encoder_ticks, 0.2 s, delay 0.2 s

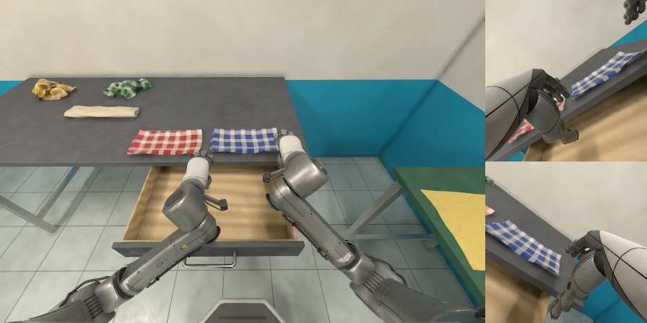R joints 17 18 -37 126 -20 -80 44, 593 -126 905, 46 0 -89, 89 1 46, 104, tips 9 -10 133, 25 112 135, 7 112 135, -11 113 132. L joints 10 23 -47 127 -32 -76 56, 545 117 867, 51 0 -86, -86 -1 -51, 65, tips 12 -11 134, 25 -92 136, 7 -92 135, -11 -92 132. Torso joints 690. Base. Head 0 48. Camera 132 0 1387, 67 0 -74, 0 -100 0
2241,2252,1625,3484,1822,1133,2548,104,9,-10,133,25,112,135,7,112,135,-11,113,132,2167,2307,1512,3495,1687,1183,2682,65,12,-11,134,25,-92,136,7,-92,135,-11,-92,132,690,0,0,2048,2048,2594

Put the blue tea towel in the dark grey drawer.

2267,2224,1619,3421,1819,1140,2560,103,8,-10,134,25,112,135,7,113,135,-11,113,131,2279,2260,1550,3423,1794,1126,2647,75,11,-5,134,25,-97,136,7,-97,135,-11,-97,132,690,0,0,2048,2047,2594
